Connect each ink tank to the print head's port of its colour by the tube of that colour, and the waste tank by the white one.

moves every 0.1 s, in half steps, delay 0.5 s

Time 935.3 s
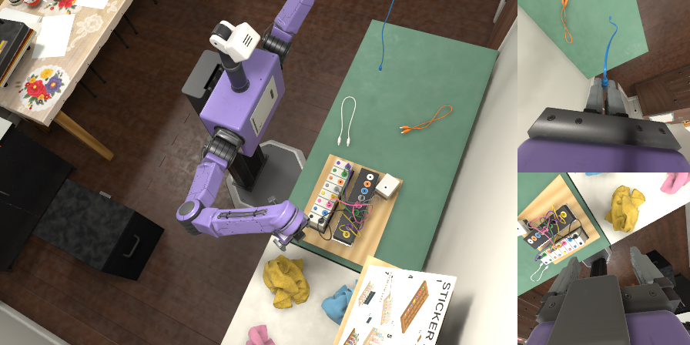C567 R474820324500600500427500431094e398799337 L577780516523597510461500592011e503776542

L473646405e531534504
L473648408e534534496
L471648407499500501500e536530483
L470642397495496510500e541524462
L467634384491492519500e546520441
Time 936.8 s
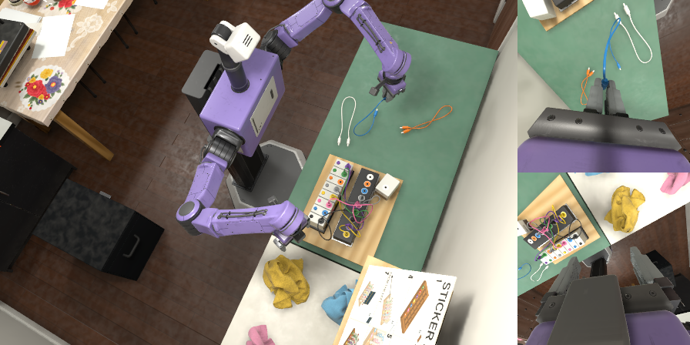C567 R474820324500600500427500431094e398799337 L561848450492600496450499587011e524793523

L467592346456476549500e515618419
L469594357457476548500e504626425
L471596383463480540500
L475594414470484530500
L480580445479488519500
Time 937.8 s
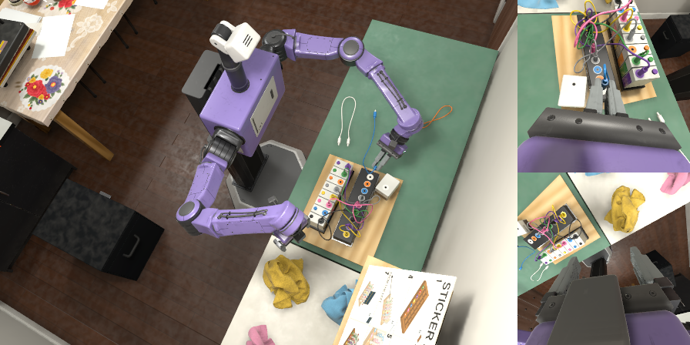C567 R474820324500600500427500431094e398799336 L548883398446565447429499571011e531829494

hold
hold
hold
hold
hold
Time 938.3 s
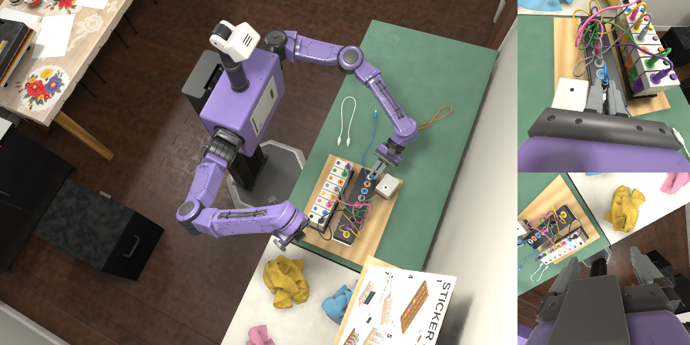C567 R474820324500600500427500431094e398799336 L547890395446562443428500569011e531833493

L497496497
L492492491
L480490478
L469492466
L461496455
L459500453
L469508463
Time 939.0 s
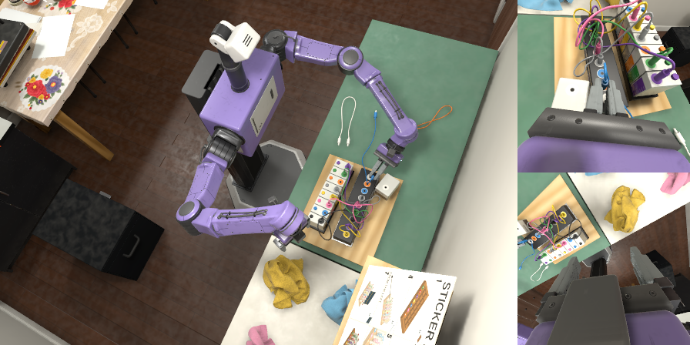C567 R474820324500600500427500431094e398799337 L547890394446562443428500569011e531833492

L480516478
L491524490
L497528497
L499522499
hold
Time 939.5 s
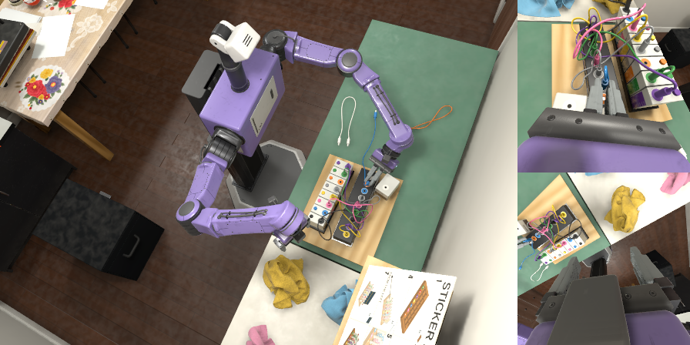C567 R474820324500600500427500431094e398799337 L540889387446562443428500569011e529832488

hold
hold
hold
L501506501
L500512500
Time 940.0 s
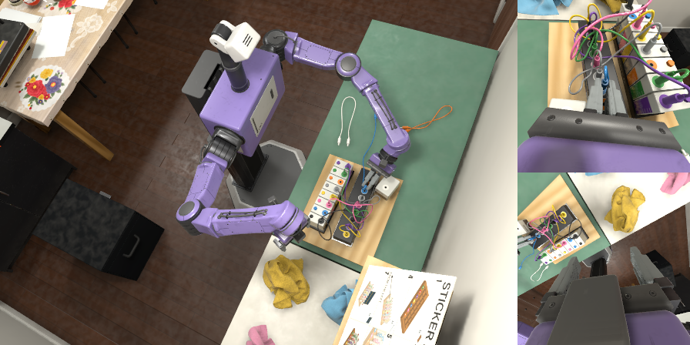C567 R474820324500600500427500431094e398799337 L539893386446562443428500569011e528835486

L500514500
L500514500
L501512501
L500514500
L500516500
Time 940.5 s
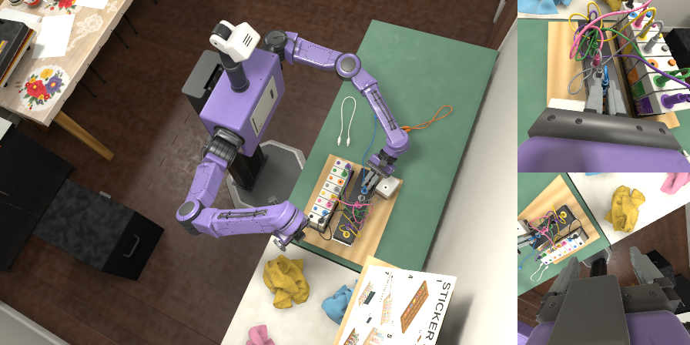C567 R474820324500600500427500431094e398799337 L539894386446562443428500569011e528835486

L500516500
L499516501501500499500
hold
hold
hold
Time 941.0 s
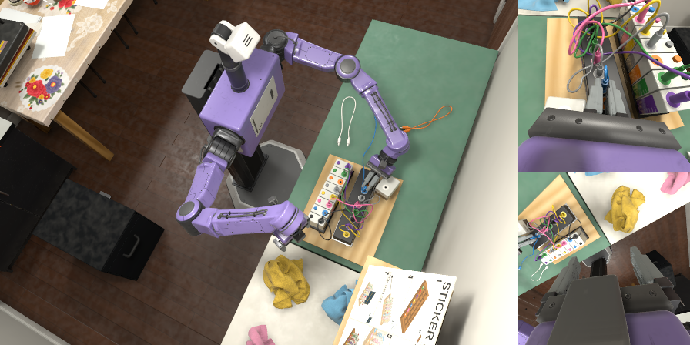C567 R474820324500600500427500431094e398799337 L539896386446561443428500569011e528837485

hold
L499520501503502497500
L499530501504502496500
L497534500507502496500
L499536499
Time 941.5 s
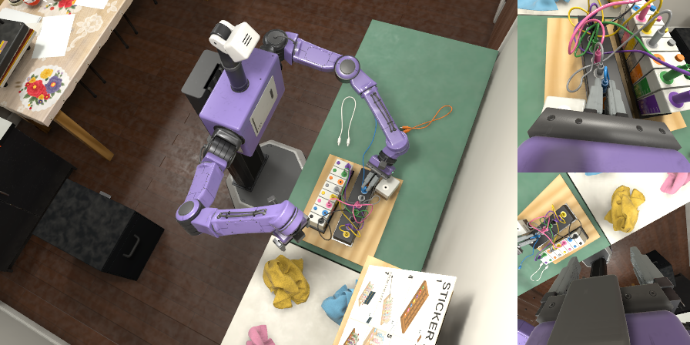C567 R473820324500600500427500431094e398799336 L539897386446561442427500569011e528837485

L500536500507500496500
hold
hold
hold
hold
L500524503
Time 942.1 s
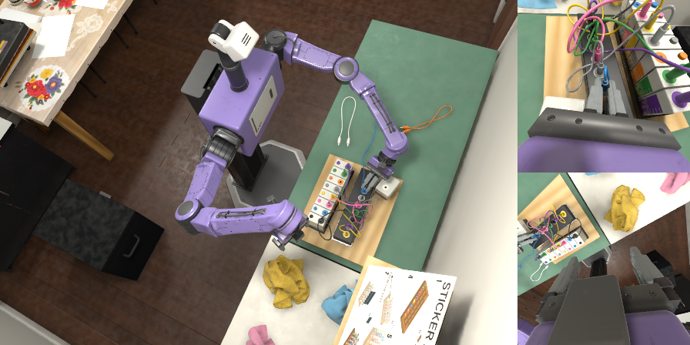C567 R473820324500600500427500431094e398799336 L539899385446562443428501569011e527838484

L500514503504502499500
L500502503501502501500
L503498503
L501494504500500503500
hold
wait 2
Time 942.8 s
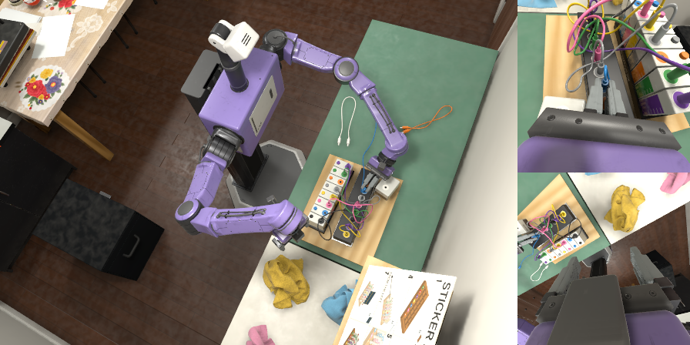C567 R473820324500600500427500431094e398799336 L539899385446562443427501569011e527838484

hold
L500494503500502500510
Le500506500
hold
hold
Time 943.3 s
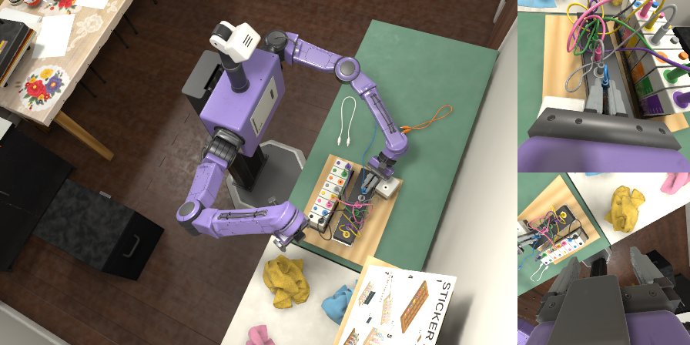C567 R474820323500600500427500431094e398799337 L539899385446562443427500569011e527838485

L503498500
L511486509
L519472521
L528458531
L533454535
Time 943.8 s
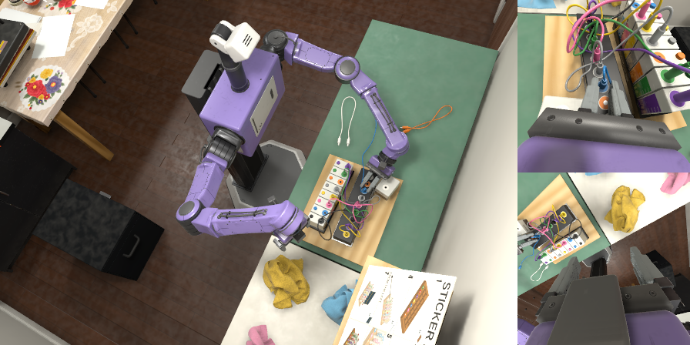C567 R474820324500600500427500431094e398799337 L539898386445562443428500569021e527838485

L528460531
L523468525
hold
L507490507
hold
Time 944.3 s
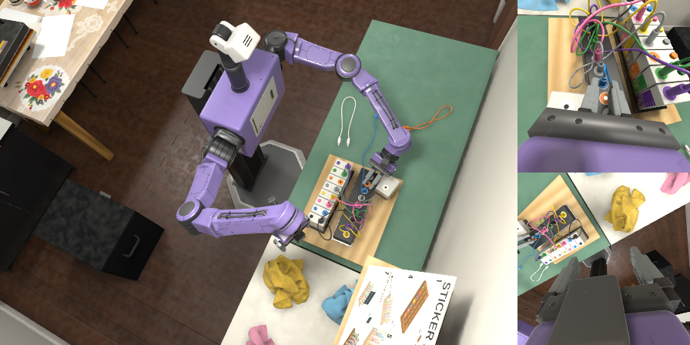C567 R474820324500600500427500431094e398799337 L543892390445562443428500569021e529835488

hold
hold
hold
hold
L500472500500500500504
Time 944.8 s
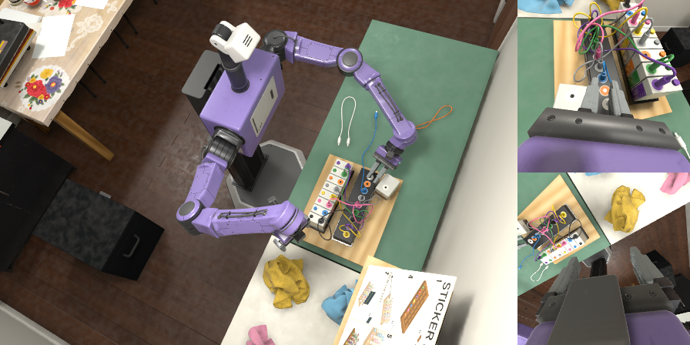C567 R474820324500600500427500431094e398799337 L545889392445562443428500569021e530833490

L500442500
L500402500
L499380501e506442521
L499378501
L499392501
L500424500
L500456500
hold
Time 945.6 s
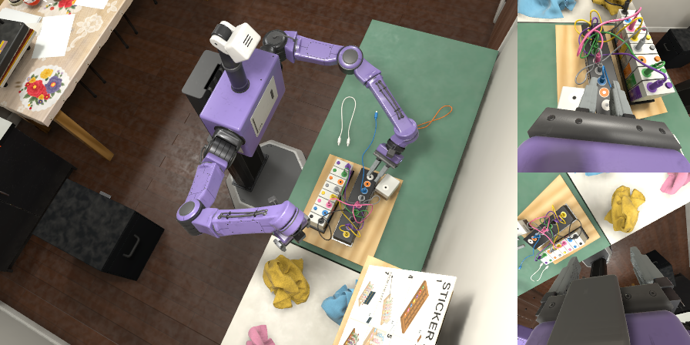C567 R474820324500600500427500431094e398799337 L545878392445562443428500569025e531827492

hold
hold
hold
hold
L499498499497498500500
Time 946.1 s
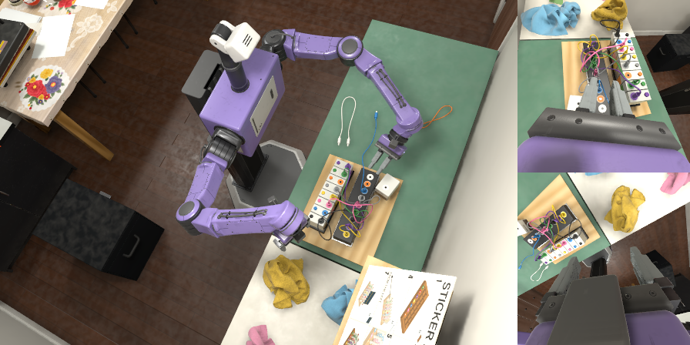C567 R474820324500600500427500431094e398799337 L545864392445562443428500569025e531821494

L500492494494498500500
L499482487489496500500
L502468479480496499500e501490504
L503456470472494499500e501486510
L506442462465490497500e501478513
L509428456459486497500e501478521
L515418454454482494500e502476523
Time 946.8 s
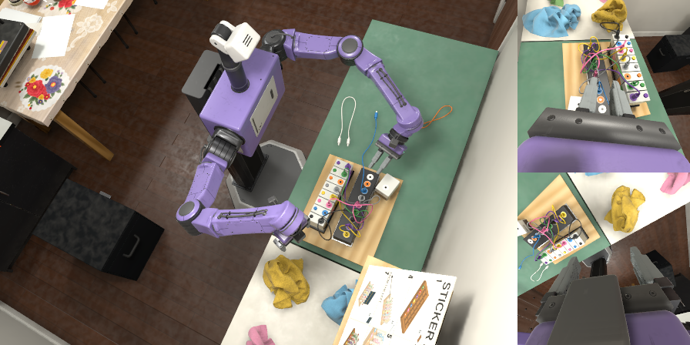C567 R474820324500600500427500431094e398799337 L545863391446560442427501569025e531820494

L525408453451476491500e502474526
L534400455448470488500e502472531
L547398459448462485500e500464533
L559398467451456482500e498462537
L575404478457448480500e497460538
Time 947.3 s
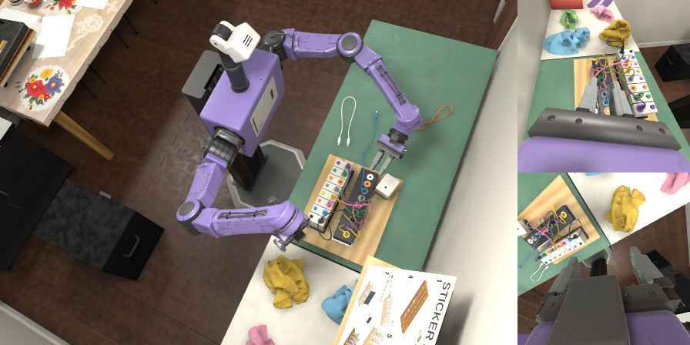C567 R474820324500600500427500431094e398799337 L546854386450549429424515564025e531817497

L588414492466440477500e495460542
L600428508474434475500e494460544
L608450528487428474500e491458546
L611476550504424475500e491460549
L610506572521422478500e488460549
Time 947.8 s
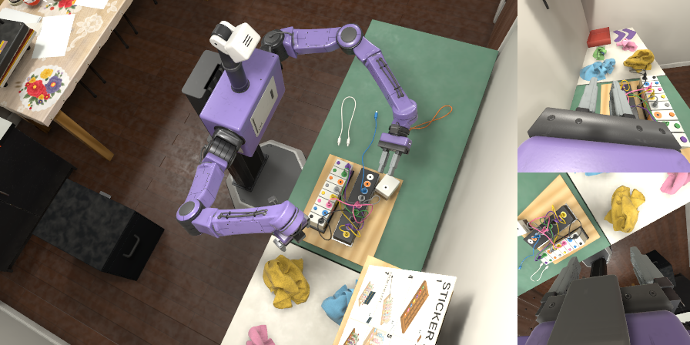C567 R474820324500600500427500431094e398799337 L553836377470526408416538538025e531811503

L602534593536424480500e487462550
L590564616552428485500e487466548
L572590632567434490500e488472543
L556608647581442496500e489478538
L539620657589450502500e492484529
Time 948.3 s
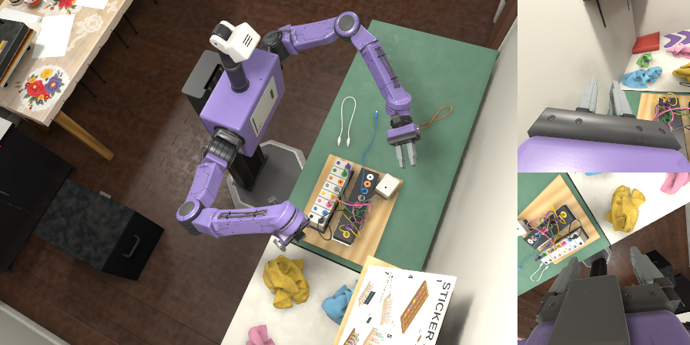C567 R474820324500600500427500431094e398799337 L572825380515515402416555496025e530803511

L522624665594456508500e493490522
L506620666596464512500e497496514
L493610667594468517500e501504510
L481598665593474521500e503508506
L468586660590478526500e504510502
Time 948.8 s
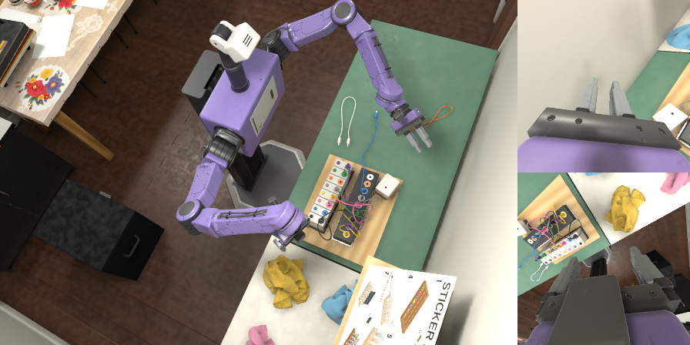C567 R474820324500600500427500431094e398799337 L587837402556542428427566483025e528798519

L456572652584480532500e504512499
L446560642578482534500e506512497
L437548629571484538500e506512497
L433536616563486539500e506512497
L429526603556488541500e506512497
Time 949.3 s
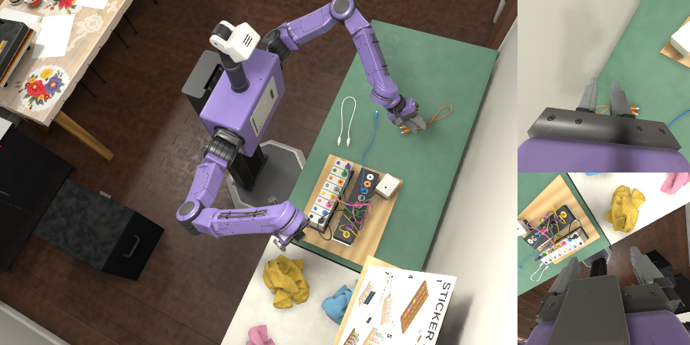C567 R474820324500600500427500431094e398799337 L587860435560578483422562508025e527799522

L430518589548488540500e504510496
L430512575541488538500e503508497
L437506561534490534500e503508497
L443504550528490531500e503508497
L452500539522492526500e503506497
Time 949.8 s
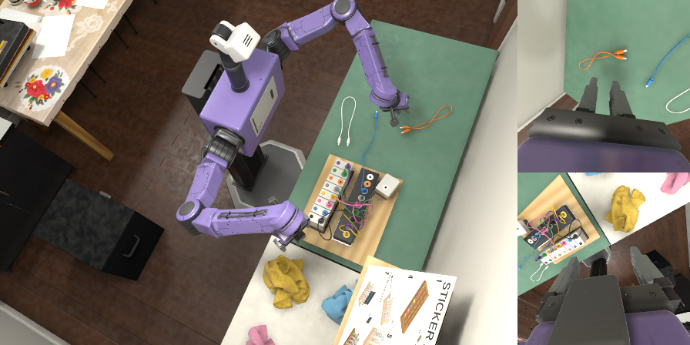C567 R474820324500600500427500431094e398799337 L577869458542588522410538522025e528801523

L462500530518494522500e503506497
L471500521512496516500
hold
L490500507505498506500
hold
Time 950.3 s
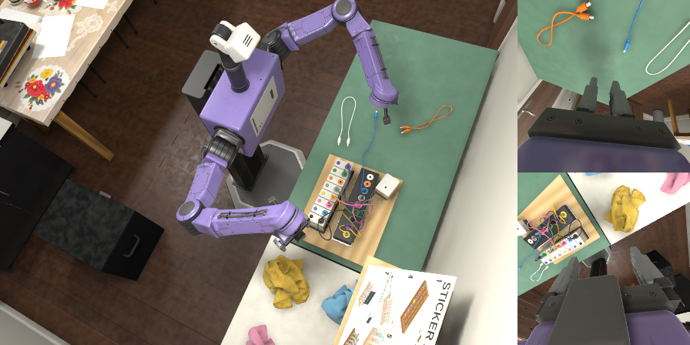C567 R474820324500600500427500431094e398799337 L565871471520587546403510522025e529802523

hold
L500500500500500500500
hold
hold
L500530500
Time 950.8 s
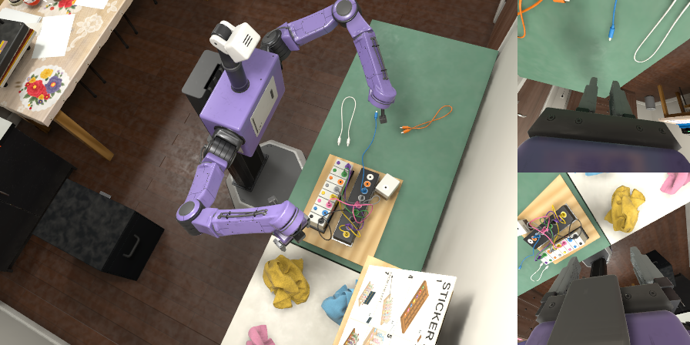C567 R474820324500600500427500431094e398799337 L560871474511585552402500520025e529803523

L500562500
L500606500
L501634501
L500642500
L499634501
L499604501
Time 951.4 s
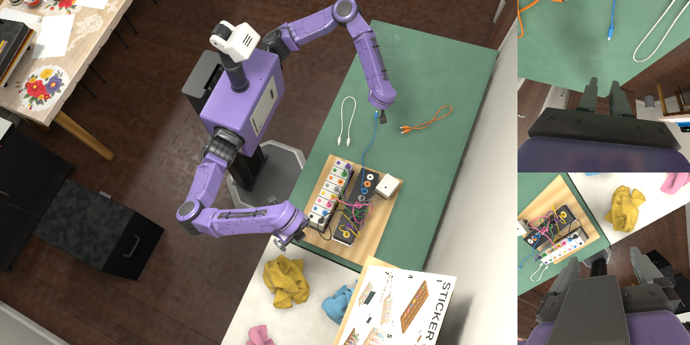C567 R473820324500600500427500431094e398799337 L560874474511585552402500520025e530804522

L499576501e507550493
L499546499
L499528499
hold
L500508500
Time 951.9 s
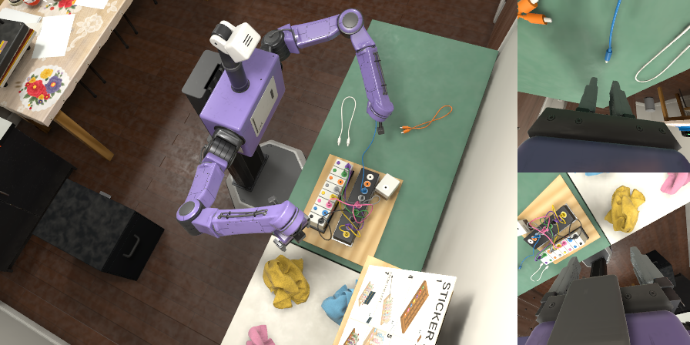C567 R474820324500600500427500431094e398799337 L560899474510585552402500520025e533817519

hold
hold
hold
hold
hold
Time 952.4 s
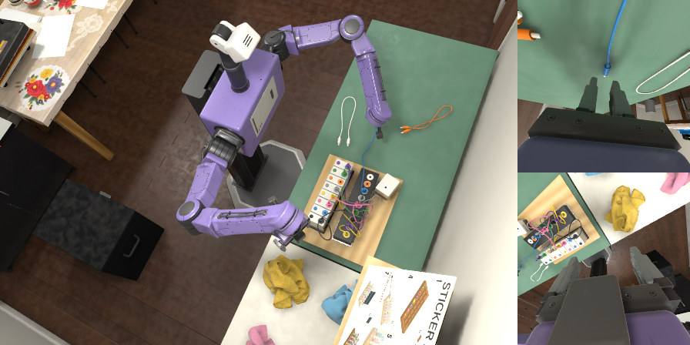C567 R474820324500600500427500431094e398799337 L560904474511585552402500520025e534822519

L499516501
L497532500
L497546500
L497546500
L499538501
L499528501
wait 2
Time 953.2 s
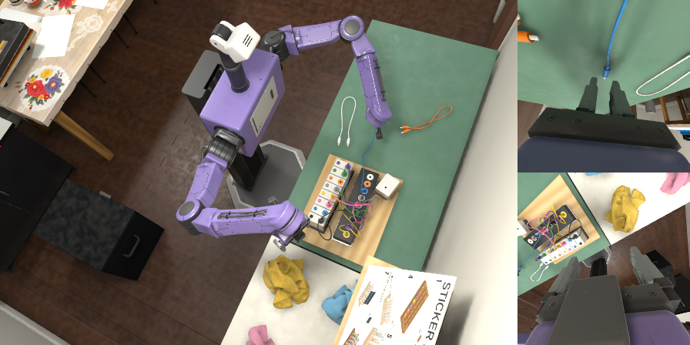C567 R474820324500600500427500431094e398799337 L560906474511585552402500520025e534824518

hold
hold
L500502500500500500475
hold
hold
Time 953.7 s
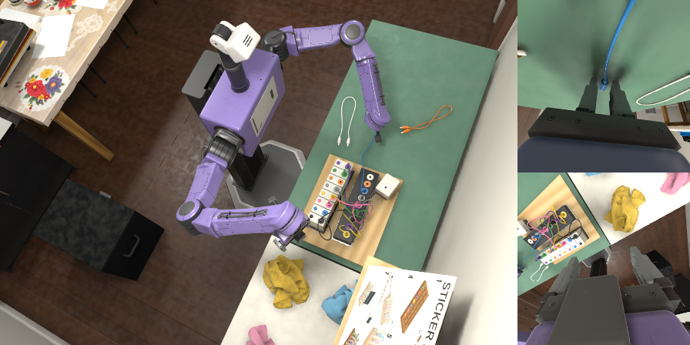C567 R474820324500600500427500431094e398799337 L560912474510585552402500520025e534827517

hold
hold
hold
L500476500
L500444497499498501500
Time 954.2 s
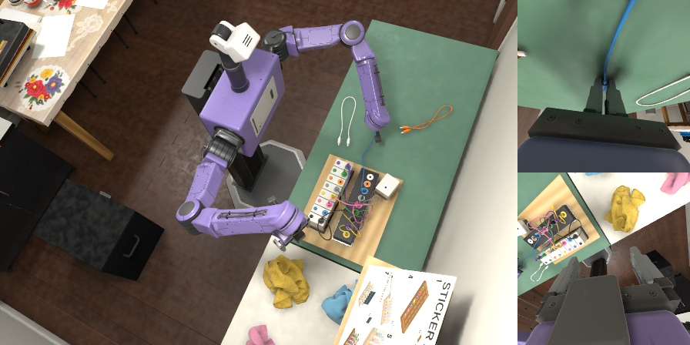C567 R473820324500600500427500431094e398799337 L560912474511585552402500520011e534827517

L498406489489490502500
L494380479477478505500
L489368464465466503500
L486368453455456504500
L485370440449452501500e488482558
L487374433446450498500
L487374427446448495500
L488376424447448492500
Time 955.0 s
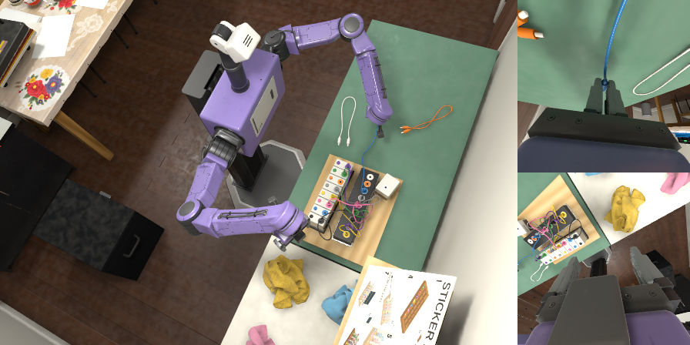C567 R474820324500600500427500431094e398799337 L559897472506589545401500512011e533819522

L488376422445448488500
L489376420447448484500
L492374420447450481500
L493374422450450478500
L493372422452450474500
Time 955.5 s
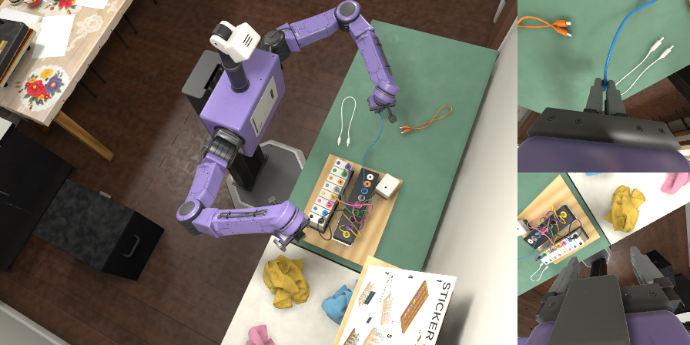C567 R474820324500600500427500431094e398799337 L557874459498599514402501480011e531816531

L493372425454450471500
L494380429457454471500e501482483
L495390439464460473500
L496412452474470481500
L497432465485480487500
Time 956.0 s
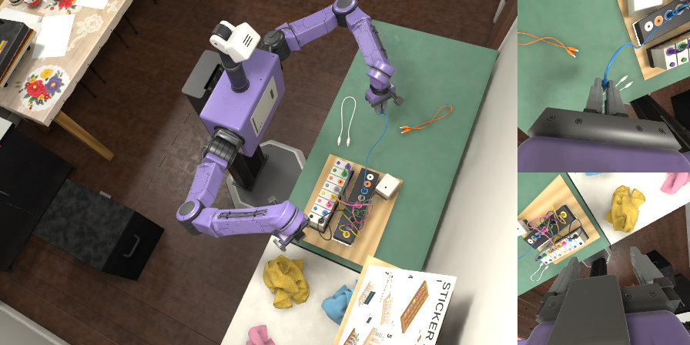C567 R474820324500600500427500431094e398799337 L555848443514597480416501446011e530814535

L498458477
hold
hold
L500498500499500499500
hold
